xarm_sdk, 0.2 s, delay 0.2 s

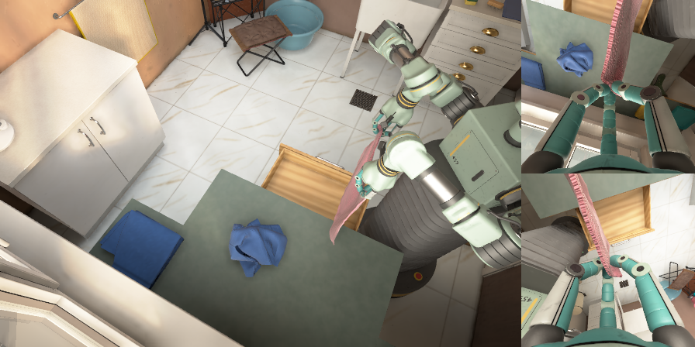R 379 -150 1320, 14 -6 -99, 9 -99 7, 1, tips 0 -7 148, 8 6 148, -7 3 148. L 515 42 1320, 12 -9 -99, -99 -9 -11, 1, tips 0 15 146, 3 -2 148, -6 -1 147. Base. Camera 906 403 2183, -10 -48 -87, -98 21 0
right.set_servo_cartesian([378.7, -150.3, 1320.1, 176.0, -8.0, 5.5])
right.set_gripper_position(5)
right.move_thumb(0.0, -7.4, 147.6)
right.move_index(8.4, 5.7, 148.4)
right.move_middle(-6.8, 3.4, 148.4)
left.set_servo_cartesian([515.3, 42.0, 1320.0, -173.5, -6.0, -85.4])
left.set_gripper_position(4)
left.move_thumb(0.0, 14.9, 146.1)
left.move_index(2.8, -2.3, 147.6)
left.move_middle(-6.5, -0.5, 147.4)
base.move(0.0, 0.0, 0.0)

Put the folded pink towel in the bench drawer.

right.set_servo_cartesian([378.5, -151.2, 1320.2, 176.1, -8.0, 5.5])
right.set_gripper_position(287)
right.move_thumb(0.0, 23.9, 125.0)
right.move_index(-30.7, -18.1, 110.8)
right.move_middle(31.8, -17.9, 110.7)
left.set_servo_cartesian([515.4, 41.6, 1320.3, -173.5, -5.9, -85.4])
left.set_gripper_position(254)
left.move_thumb(0.0, -13.9, 127.6)
left.move_index(-33.5, 19.5, 110.2)
left.move_middle(30.2, 17.4, 111.9)
base.move(-0.1, 0.0, 0.0)
